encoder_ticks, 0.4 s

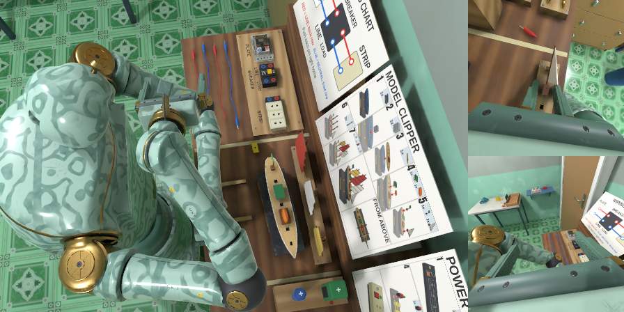R joints 104 20 -52 130 -116 71 11, 288 96 492, 11 91 -40, 99 -7 12, 110. L joints 61 -3 -88 94 -151 75 -16, 316 -205 36, -1 -53 -85, -100 0 1, 28. Torso joints 310. Base. Camera 372 -375 1225, 2 37 -93, 99 -14 -3
3230,2271,1459,3526,727,2859,2173,110,2737,2012,1044,3118,332,2904,1866,28,310,0,0,2048

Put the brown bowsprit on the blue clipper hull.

3230,2271,1459,3526,727,2859,2173,110,2736,2014,1044,3125,327,2902,1870,0,310,0,0,2048
